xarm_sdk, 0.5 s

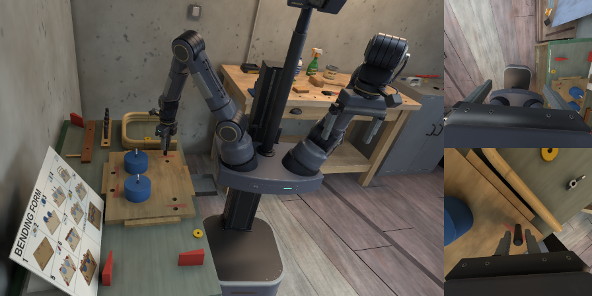R -103 -458 817, 1 1 -100, -86 51 0, 30. L 445 20 1259, 0 0 -100, 0 -100 0, 110. Base. Camera 1076 -432 1601, -83 17 -54, 9 98 16
right.set_servo_cartesian([-103.4, -457.6, 816.8, 180.0, 0.6, -120.4])
right.set_gripper_position(231)
left.set_servo_cartesian([445.1, 20.0, 1259.0, -179.9, 0.1, 0.0])
left.set_gripper_position(850)
base.move(0.0, 0.0, 0.0)

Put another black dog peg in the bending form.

right.set_servo_cartesian([-103.2, -457.4, 865.6, 180.0, 0.6, -120.4])
left.set_servo_cartesian([445.0, 19.9, 1259.0, -180.0, 0.0, 0.0])
